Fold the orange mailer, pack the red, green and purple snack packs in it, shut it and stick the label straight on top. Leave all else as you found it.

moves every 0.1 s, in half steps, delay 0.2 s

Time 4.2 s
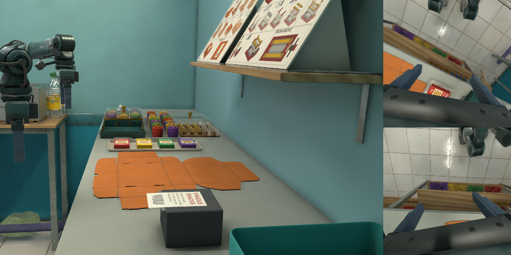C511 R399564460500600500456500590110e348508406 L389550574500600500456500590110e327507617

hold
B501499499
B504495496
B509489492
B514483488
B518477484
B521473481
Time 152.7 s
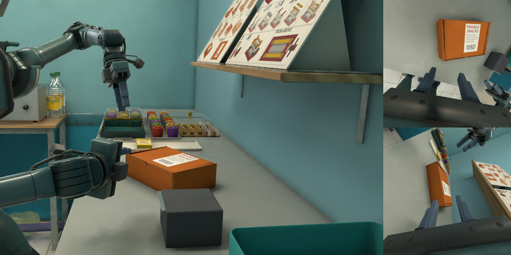C511 R465561449523514596513402511040e383560366 L451542522524593472539464415050e396487601

done
